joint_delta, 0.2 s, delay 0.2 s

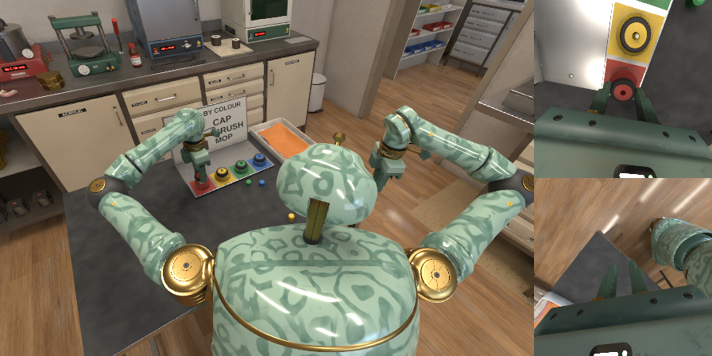R joints 140 59 -90 120 -110 131 -72, 442 -254 130, 0 0 -100, -100 0 0, 22. L joints 118 55 -81 99 147 -134 37, 554 305 64, -1 1 -100, -85 -53 0, 41. Torso joints 136. Base. Camera -129 101 691, 73 -3 -68, -2 -100 2

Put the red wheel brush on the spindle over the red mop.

L482503505507480514492493 B500500500
